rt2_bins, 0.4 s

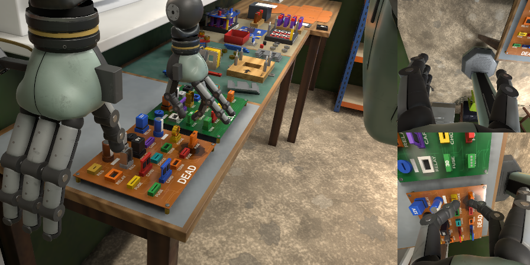R 446 -185 69, -11 1 -99, -99 2 11, 14, tips 0 -16 144, 23 98 133, 0 15 146, -23 100 131. L 399 269 216, 0 0 -100, 0 -100 0, 126, tips 0 76 145, 23 -74 147, 0 -74 147, -23 -74 147. Base. Camera 179 535 471, 27 -82 -51, -93 -36 8

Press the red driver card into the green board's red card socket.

0 139 202 128 128 126 128 226 128 128 128 128 130 125 128 128 128 128 129 127 128 129 128 128 128 128 0 128 128 128 128 128 128 128 128 128 128 128 128 128 128 128
